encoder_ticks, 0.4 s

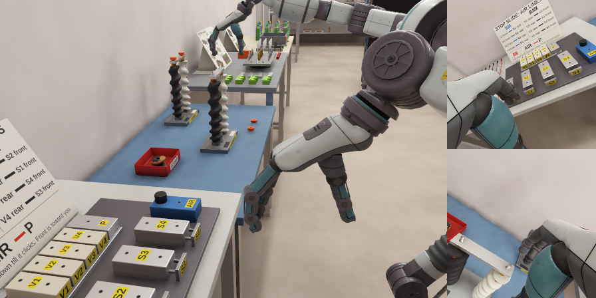R joints 93 89 -50 79 86 -67 1, 647 -810 392, -1 0 -100, 98 -20 -1, 93, tips 22 1 154, 34 114 155, 9 114 154. L joints 80 87 -42 139 66 -74 54, 542 346 329, 0 0 -100, -100 0 0, 119, tips 22 14 152, 30 -130 154, 6 -130 154. Torso joints 422. Base. Camera 649 850 664, 2 -92 -40, -100 0 -4
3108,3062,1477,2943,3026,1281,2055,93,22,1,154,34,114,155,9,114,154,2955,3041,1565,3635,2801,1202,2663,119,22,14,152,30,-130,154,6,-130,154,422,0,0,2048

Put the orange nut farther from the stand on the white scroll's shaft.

3043,3114,1397,2895,3153,1410,1932,62,22,17,153,34,97,155,9,96,154,2956,3040,1566,3635,2802,1199,2662,119,22,14,152,30,-130,154,6,-130,154,422,0,0,2048
